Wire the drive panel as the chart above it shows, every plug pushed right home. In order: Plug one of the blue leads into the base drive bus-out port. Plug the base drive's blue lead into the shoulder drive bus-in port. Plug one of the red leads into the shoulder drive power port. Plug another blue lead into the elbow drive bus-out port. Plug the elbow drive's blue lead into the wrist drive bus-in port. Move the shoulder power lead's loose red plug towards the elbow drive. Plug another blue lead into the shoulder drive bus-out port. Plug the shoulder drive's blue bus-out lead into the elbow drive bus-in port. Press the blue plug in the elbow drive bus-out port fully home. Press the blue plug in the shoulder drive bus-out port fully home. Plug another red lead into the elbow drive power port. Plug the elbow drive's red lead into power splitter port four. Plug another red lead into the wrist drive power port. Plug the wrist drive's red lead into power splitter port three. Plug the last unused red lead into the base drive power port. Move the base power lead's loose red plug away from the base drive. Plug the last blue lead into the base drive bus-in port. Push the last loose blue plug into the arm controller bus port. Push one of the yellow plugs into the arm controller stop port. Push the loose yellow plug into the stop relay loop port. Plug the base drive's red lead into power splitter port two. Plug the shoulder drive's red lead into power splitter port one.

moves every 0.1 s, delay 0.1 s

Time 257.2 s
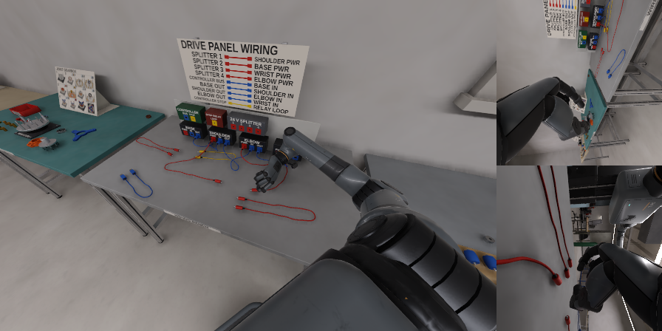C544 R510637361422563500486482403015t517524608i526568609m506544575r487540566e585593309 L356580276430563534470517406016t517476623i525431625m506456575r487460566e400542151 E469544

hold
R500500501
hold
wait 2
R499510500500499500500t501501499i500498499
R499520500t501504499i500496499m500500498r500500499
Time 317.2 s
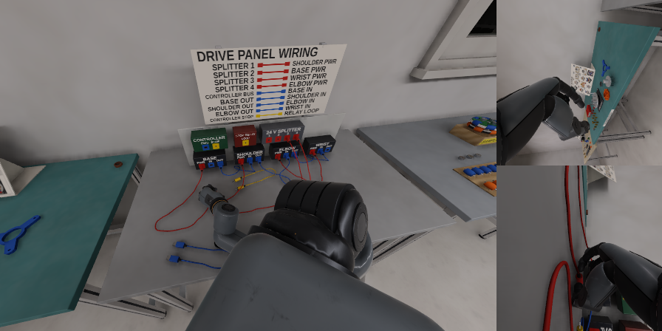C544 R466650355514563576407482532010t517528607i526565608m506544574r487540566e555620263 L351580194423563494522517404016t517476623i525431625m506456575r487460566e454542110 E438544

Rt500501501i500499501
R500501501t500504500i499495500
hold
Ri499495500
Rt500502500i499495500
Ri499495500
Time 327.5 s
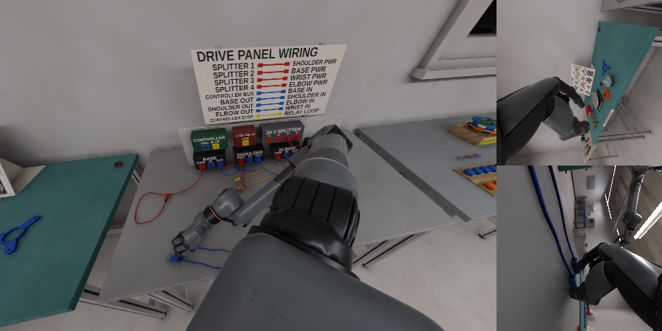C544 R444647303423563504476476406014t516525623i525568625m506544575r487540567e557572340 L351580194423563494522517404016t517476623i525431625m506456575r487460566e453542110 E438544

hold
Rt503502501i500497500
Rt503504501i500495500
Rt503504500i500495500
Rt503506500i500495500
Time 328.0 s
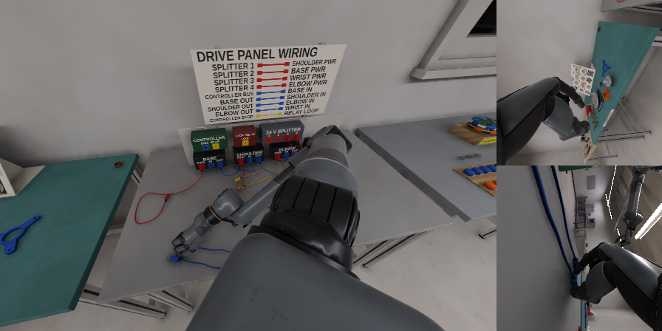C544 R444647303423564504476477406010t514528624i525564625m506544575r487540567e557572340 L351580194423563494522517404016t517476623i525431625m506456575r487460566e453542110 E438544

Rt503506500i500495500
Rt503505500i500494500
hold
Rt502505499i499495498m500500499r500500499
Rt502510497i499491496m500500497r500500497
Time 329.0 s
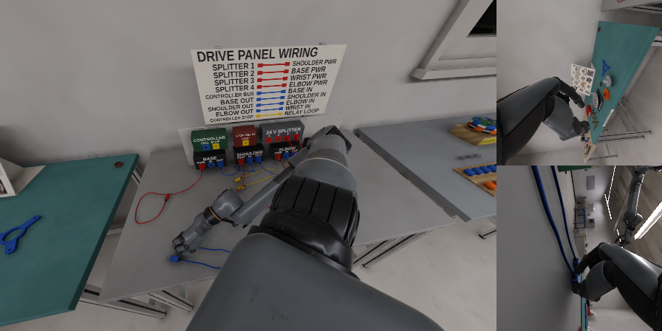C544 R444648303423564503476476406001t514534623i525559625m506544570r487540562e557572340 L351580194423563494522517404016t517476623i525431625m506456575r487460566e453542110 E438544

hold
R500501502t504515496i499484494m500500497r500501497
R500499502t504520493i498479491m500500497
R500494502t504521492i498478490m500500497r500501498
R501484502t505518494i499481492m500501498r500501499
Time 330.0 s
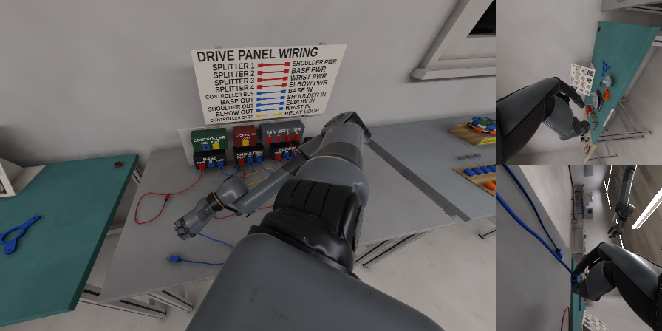C544 R447634313425564513463475410002t514533623i525558625m506545563r486543556e564562338 L351580194423563494522517404016t517476623i525431625m506456575r487460566e454542110 E438544

R514500550499531501500t504518494i498482492
R514501551499533501500t505520493i499480491
R514501551499535502500t505522492i498479490
R513501551499535502500t506522492
R513502551499534501500t507522492
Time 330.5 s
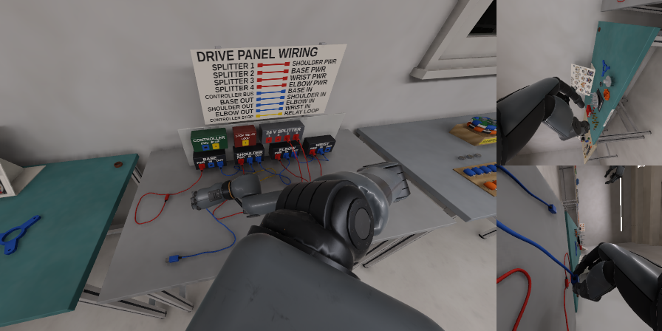C544 R455634340442564550422471445001t513534623i524557625m506545563r486543556e583580313 L351580194423563494522517404016t517476623i525431625m506456575r487460566e453542110 E438544

R512503551500532501500
R509504551500530501500
R505505551500526501500
R501507547500517501500
R498508541500509501500
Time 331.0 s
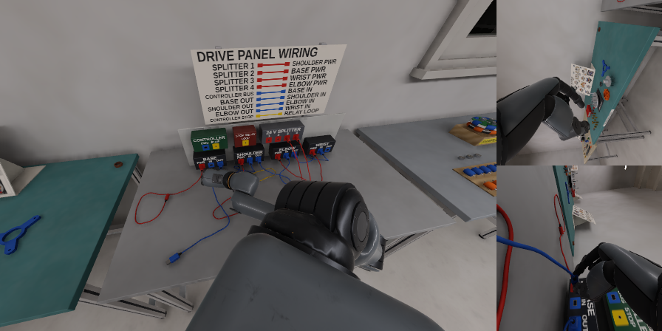C544 R461636368472564572405469491001t512534623i524557624m506545563r486543556e572610287 L351580194423563494522517404016t517476623i525431625m506456575r487460566e454542110 E438544

R497507532500504500500
R497505523
R498503512
Rt508516495i499485494
Rt508510498i499491497
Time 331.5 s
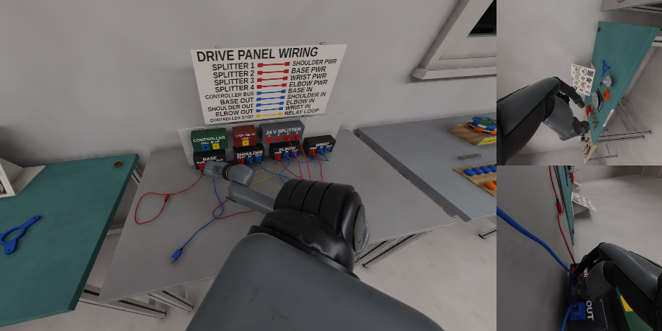C544 R460639380476564573405469496001t512534623i524557624m506545563r486543556e564614293 L351580194423563494522517404016t517476623i525431625m506456575r487460566e453542110 E438544

hold
hold
Rt503511497
hold
hold
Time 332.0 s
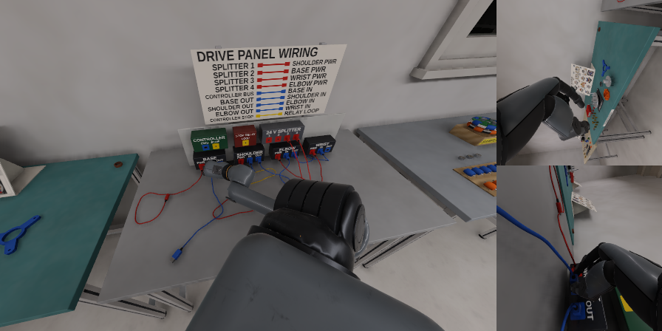C544 R460639380476564573405469496003t516532624i525559625m506545563r486543556e564614293 L351580194423563494522517404016t517476623i525431625m506456575r487460566e453542110 E438544

hold
R498500505501498496500
R497500509503497492500
R498500507502497493500t502513496i499488495
Rt502511497i499490496
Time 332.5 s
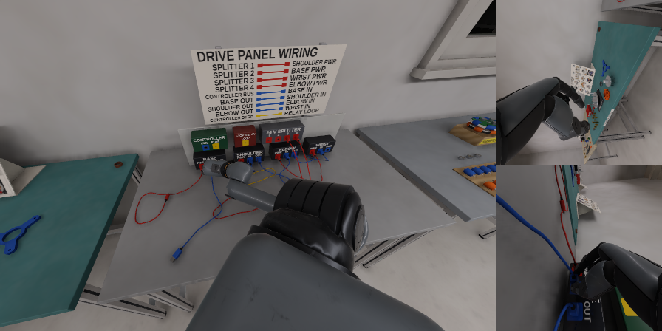C544 R459639383478563574403476493003t516533624i525559625m506545563r486543556e565613298 L351580194423563494522517404016t517476623i525431625m506456575r487460566e453542110 E438544

R500500500
hold
hold
R500500501499503501500
R499500503499505502500
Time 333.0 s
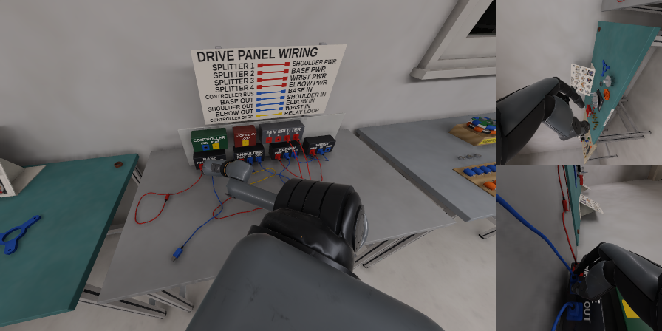C544 R459639383479564574403477492002t515533624i525559625m506545563r486543556e565611300 L351580194423563494522517404016t517476623i525431625m506456575r487460566e454542110 E438544

R498500506
R498499507500501500500
R499499505
R500500503t503512496i499489496
Rt503515495i499487495
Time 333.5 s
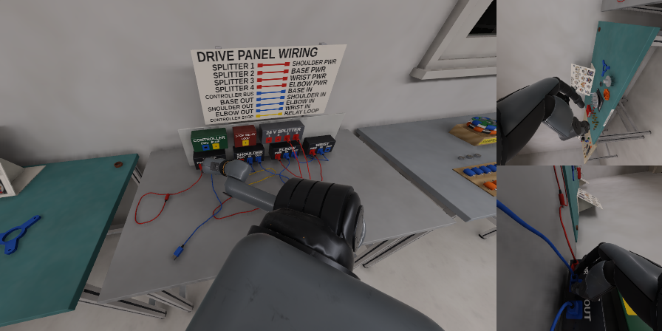C544 R459639385481564574403475496003t515533624i525558625m506545563r486543556e562614299 L351580194423563494522517404016t517476623i525431625m506456575r487460566e453542110 E438544

Rt503517495i499485494
Rt503522492i498479491m500500501
R500501505t506534484i498468482r500500501
R499502508t508542477i497461474
R498502511t509542476i497461473
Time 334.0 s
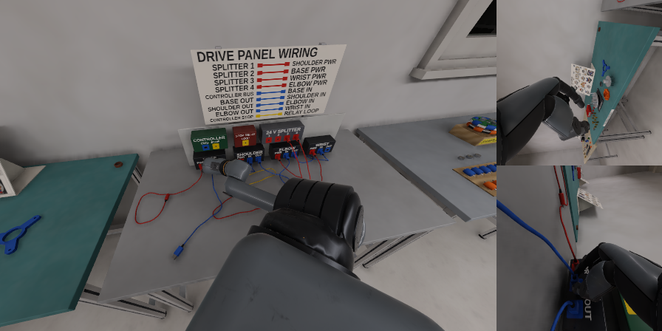C544 R459639386481565574403475497001t514534623i524557624m506545564r486543557e562614300 L351580195423563494522518404016t517476623i525431625m506456575r487460566e453542110 E438544

R497502515
R496502517m500500499r500500499
R496502517
hold
hold
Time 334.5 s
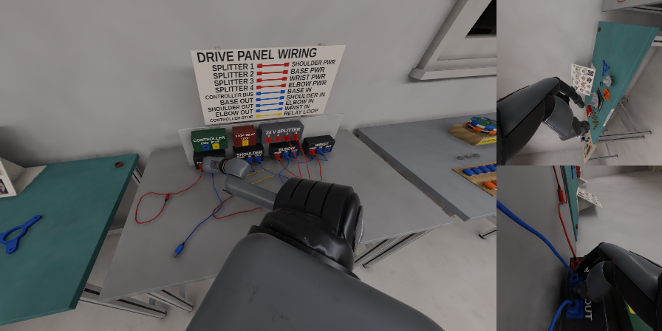C544 R458639389481565574403475497000t511534622i524556623m506545563r486543556e561614303 L351580195423563494522518404016t517476623i525431625m506456575r487460566e453542111 E438544

hold
R499501505t511539479i497464477
R500500499t508528488i498474486
R500500499t503510497i499491496
R500500499t501499500i500500499
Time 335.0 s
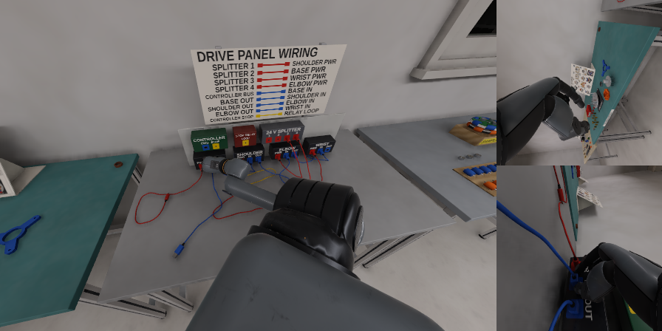C544 R458639387481564574403475497000t510534622i524556624m506545563r486543556e561614301 L351580194423563494522517404016t517476623i525431625m506456575r487460566e454542110 E438544

Rt501499500i500501500
Rt501499500i500501500
Rt501499500i500501500
Rt501495500i500505500m500500502r500499502
R501500499t504495500i500507500m500499506r500499505
Rt505497501i501505501m500500506r500497506
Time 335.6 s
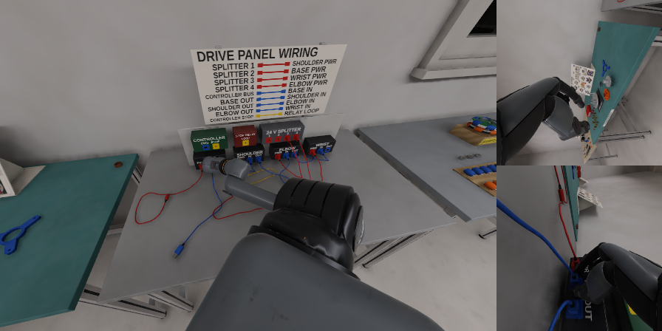C544 R458639387481564574403475496006t511530623i525560624m506545564r486542557e561614301 L351580194423563494522517404016t517476623i525431625m506456575r487460566e453542110 E438544

Ri500502501m500500506r500498506
Rt504500501m500500505r500499505
R501501498500498499500t502500500m500499505
R502502495501496498500t501503500i500498500r500500502
R502501495501496498500t500505500i500495500
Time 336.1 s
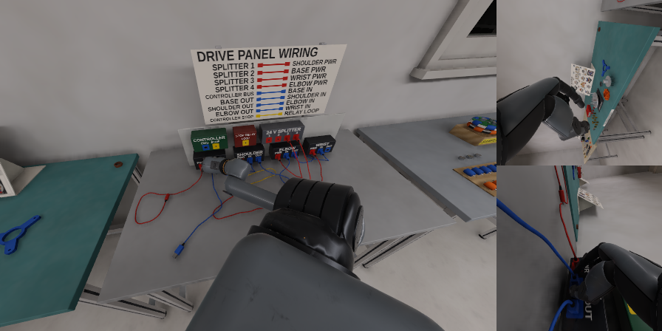C544 R459639387481564574403476495011t517527624i525565625m506544573r487540565e562613301 L351580194423563494522517404016t517476623i525431625m506456575r487460566e454542110 E438544

hold
Rt500504500i500495500
Rt500499500i500495500
Rt500503499i500496499
Rt501511497i499490496m500500498r500501498
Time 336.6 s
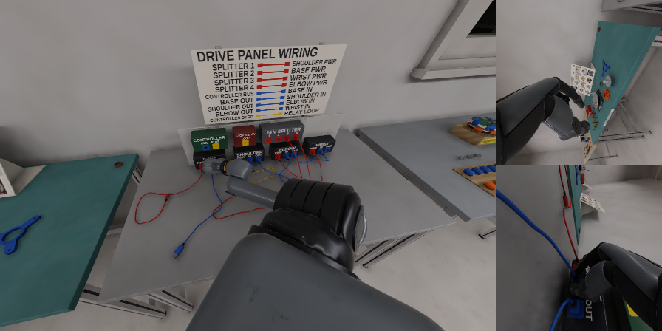C544 R459639386479564574403478492005t517530624i525559626m506544575r487540566e565611303 L351580194423563494522517404016t517476623i525431625m506456575r487460566e454542110 E438544

R500500501t502519494i499484493m500500497r500500497
Rt502520493i498483492m500500497r500500497
Ri499482492m500500497r500500497
Rm500500497r500500497
Rt503519494m500500497r500500497
Rm500500497r500500497
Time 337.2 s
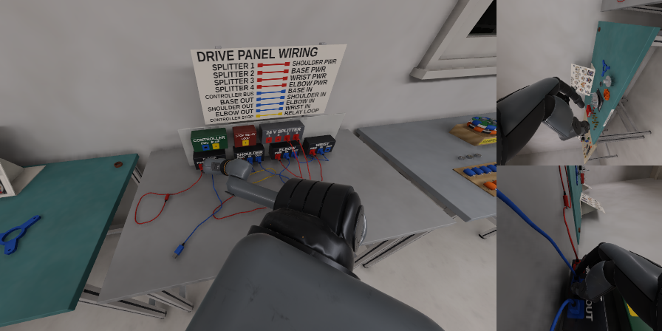C544 R459640386479564574403478492002t516533623i525558624m506544570r487540562e564611303 L351580194423563494522517404016t517476623i525431625m506456575r487460566e453542110 E438544

Rt504524491i498478490m500500497
R499500502t506536482i497466480m500500497r500501498
R498500505t507541477i497462474m500500497
R498500508t508542477i497461474m500501498r500501499
R497500510r500501499
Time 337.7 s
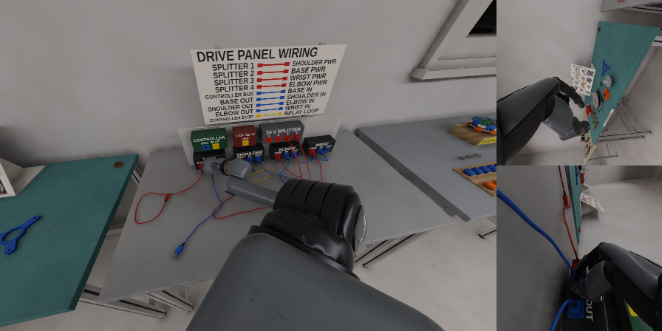C544 R459640386479564574403478492000t516534623i524558624m506544565r487541558e564611303 L351580194423563494522518404016t517476623i525431625m506456575r487460566e453542110 E438544

R497501512m500501499r500501499
R497501513
hold
hold
hold
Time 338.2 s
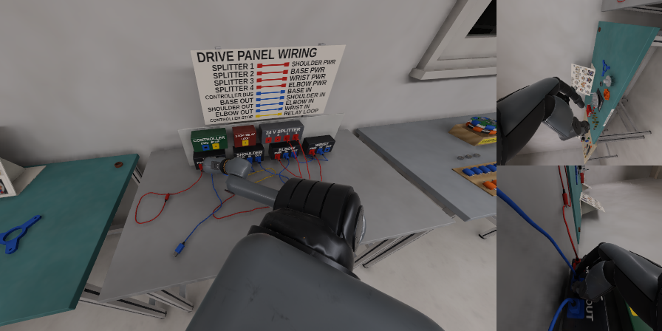C544 R458640388479565573403478492001t515534623i524558624m506545564r487542557e563611306 L351580195423563494522518404016t517476623i525431625m506456575r487460566e453542111 E438544

R499500504t505532485i497469482
R500500499t502512497i499488496e499504493
R500500499t501500500i500501500
R500500498t501499500i500501500
R501497496500500500500t500499500i500502500
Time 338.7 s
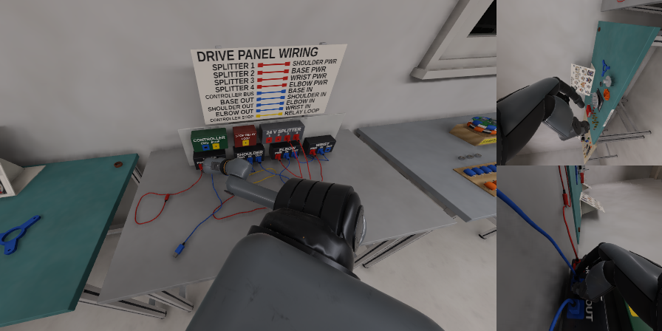C544 R459640386479564574403478492004t515532623i525560625m506545564r487542557e564612302 L351580194423563494522517404016t517476623i525431625m506456575r487460566e454542110 E438544

R502494493t500499499i500501499
R502490490t501496500i501504500m500500502r500499502
R503487486500498500500t501497500m500499504r500499504
R506488476500490500500t501493500i501507500m500499507r500499505
R509493467500480499500t501495500m500499507r500499506
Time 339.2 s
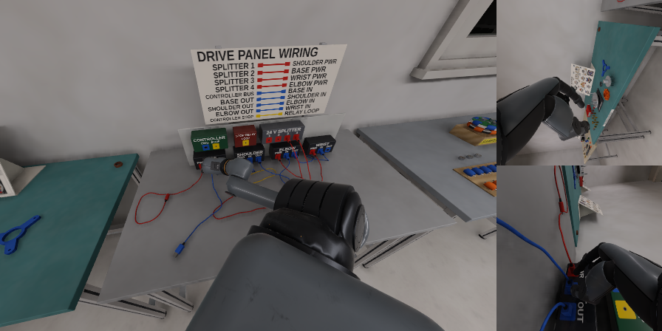C544 R460635381477564573403477489009t516528623i525564625m506544567r487541560e566610301 L351580194423563494522517404016t517476623i525431625m506456575r487460566e454542110 E438544

R508497463500473499500m500500506r500499505
R506498463500470500500r500500504
R503499466500469500500m500500502r500500502
R501500468500468500500e487410551
R499500468500467499500m500500501e470424546
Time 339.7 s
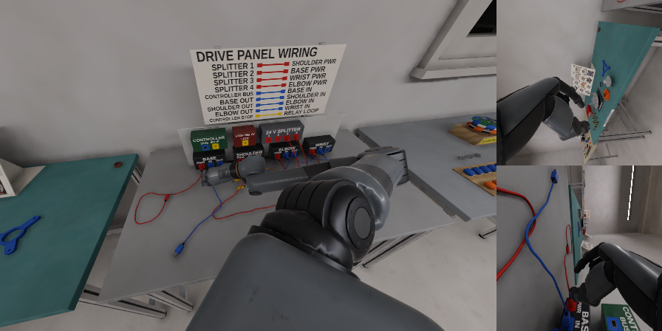C544 R461632362445563554420479443016t517524623i526569624m506544574r487540566e582572319 L351580194423563494522517404016t517476623i525431625m506456575r487460566e453542110 E438544

R497500468500466499500
R496500472499468500500
R496500478499473500500
R496499483500477500500e469486517
R496498485501478500500e482503511
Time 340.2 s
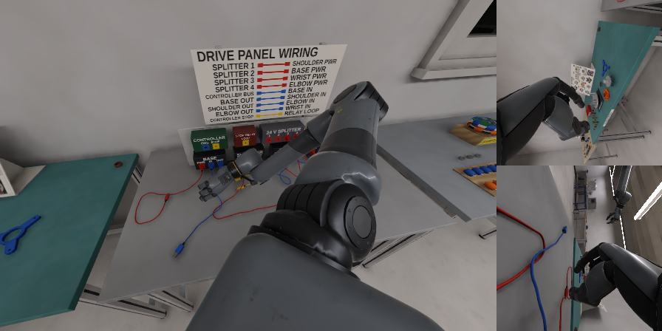C544 R459632345425563517462479410016t517524623i526569624m506544575r487540566e563544338 L351580194423563494522517404016t517476623i525431625m506456575r487460566e454542110 E438544

R495498483501476500500e492521508
R494499479500473500500e494532508
R493500475500470500500
R491501473501467499500
R490501471501465499500
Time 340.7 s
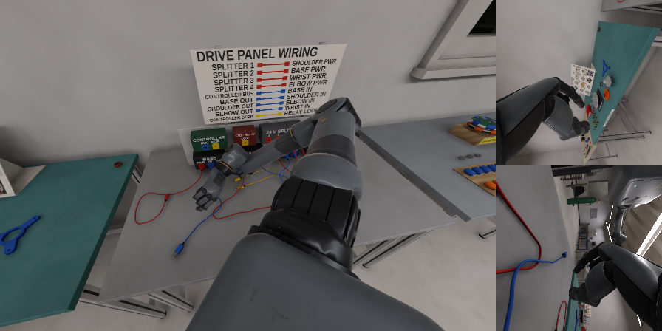C544 R455631333424563481508481402016t517524623i526569624m506544575r487540566e556555343 L351580194423563494522517404016t517476623i525431625m506456575r487460566e453543110 E438544

R488500469500464500500
R487499467500464500500
R486499465501464500500
R486500463501466500500
R485501461501469500500
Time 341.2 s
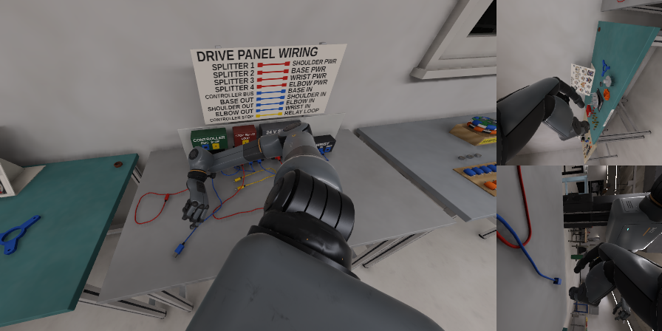C544 R450631314451563440566482427016t517524623i526569624m506544575r487540566e537574347 L351580194423563494522517404016t517476623i525431625m506456575r487460566e453543110 E438544

R487505466501478500500
R492510475500489500500
R497509486500496500500
R500504495
hold
